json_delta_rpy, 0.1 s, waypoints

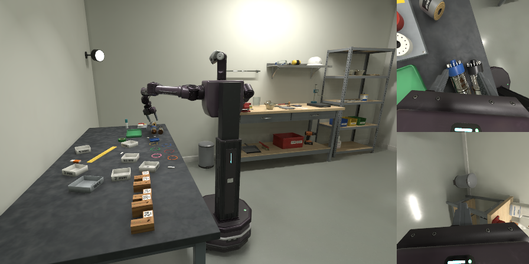R 653 -329 1047, 68 10 -73, 73 -3 68, 0. L 513 504 967, 21 -31 -93, -42 -88 20, 64. Base. Camera -1526 608 1359, 94 -25 -25, -26 -97 0

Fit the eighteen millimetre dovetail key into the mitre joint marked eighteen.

{"right": {"position": {"x": -1.8, "y": 0.3, "z": 1.3}, "rotation": {"roll": 0.0, "pitch": -0.1, "yaw": 0.0}}, "left": {"position": {"x": -0.8, "y": -0.1, "z": 0.3}, "rotation": {"roll": -0.2, "pitch": -0.3, "yaw": -0.2}}, "base": {"forward": 10.1, "left": 0.3, "turn_left": 0.0}}
